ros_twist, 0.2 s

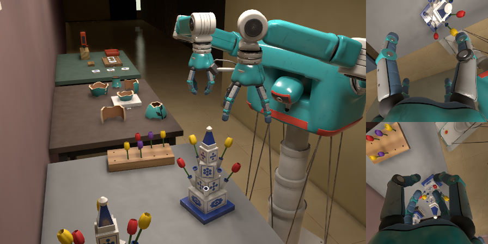R 468 -87 322, 0 -1 -100, -2 100 -1, 39, tips 0 -26 123, 26 0 123, 0 27 123, -26 0 123. L 549 189 353, 0 0 -100, 0 -100 0, 126, tips 0 73 123, 73 0 123, 0 -73 123, -73 0 123. Base. Camera 1178 745 679, -56 -73 -40, -79 61 0

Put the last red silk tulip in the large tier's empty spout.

right_twist: {linear: {x: 0.002, y: 0.000, z: -0.001}, angular: {x: 0.00, y: 0.00, z: 0.00}}
right_gripper: {position: 0.039}
right_thumb: {thumb_x: 0.000, thumb_y: 0.000, thumb_z: 0.000}
right_index: {index_x: 0.000, index_y: 0.000, index_z: 0.000}
right_middle: {middle_x: 0.000, middle_y: 0.000, middle_z: 0.000}
right_ring: {ring_x: 0.000, ring_y: 0.000, ring_z: 0.000}
left_twist: {linear: {x: 0.002, y: -0.001, z: -0.002}, angular: {x: 0.00, y: 0.00, z: 0.00}}
left_gripper: {position: 0.126}
left_thumb: {thumb_x: 0.000, thumb_y: 0.000, thumb_z: 0.000}
left_index: {index_x: 0.000, index_y: 0.000, index_z: 0.000}
left_middle: {middle_x: 0.000, middle_y: 0.000, middle_z: 0.000}
left_ring: {ring_x: 0.000, ring_y: 0.000, ring_z: 0.000}
cmd_vel: {linear: {x: 0.019, y: 0.021}, angular: {z: -0.46}}
